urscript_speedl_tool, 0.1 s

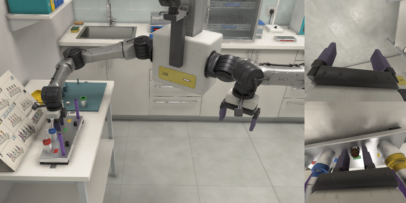R -435 799 1063, 0 100 0, 0 0 100, 35. L 299 548 772, 0 100 0, -84 0 54, 94. Base. Camera 851, 1 53 85, 100 -2 0

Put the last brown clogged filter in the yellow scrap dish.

speedl(in_tool([0.000, 0.000, 0.000, -0.02, -0.01, 0.01]), a=5) # right
rq_move(254) # right
speedl(in_tool([0.000, 0.000, 0.000, 0.00, 0.00, 0.00]), a=5) # left
rq_move(0) # left
set_base([0.000, 0.000, 0.00])
